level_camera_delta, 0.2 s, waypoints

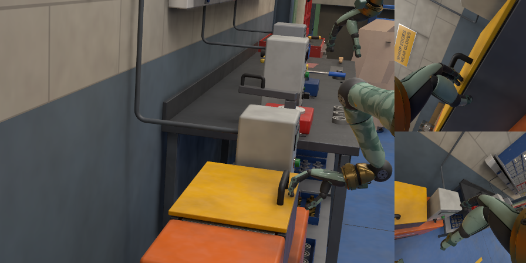R 378 173 1558, 0 100 0, -52 0 85, 81, tips 13 -10 103, 18 89 104, 3 90 105. L 289 528 1434, -58 80 -12, 80 53 -29, 37, tips 13 -15 104, 17 -67 105, 4 -63 105. Camera 1459, 2 25 97, 100 -7 0

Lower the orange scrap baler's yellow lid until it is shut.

R499501501500500500500 L499504500499500498497t500500500i501507500m500500500
